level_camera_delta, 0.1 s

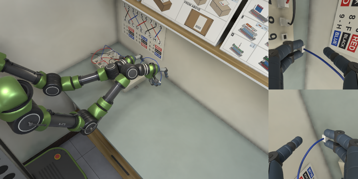R 157 1016 952, 58 78 22, -73 62 -29, 43, tips 0 -31 146, 12 29 146, -12 29 147. L 37 1072 1135, 60 61 52, 46 -79 41, 40, tips 0 29 145, 12 -28 147, -12 -28 147. Base. Camera 1218, 0 76 65, 100 0 0

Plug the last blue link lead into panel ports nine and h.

R500500500500500500501t500500500i500501501m500500500 L502522504500500499499i500500500m500500500 B500500500
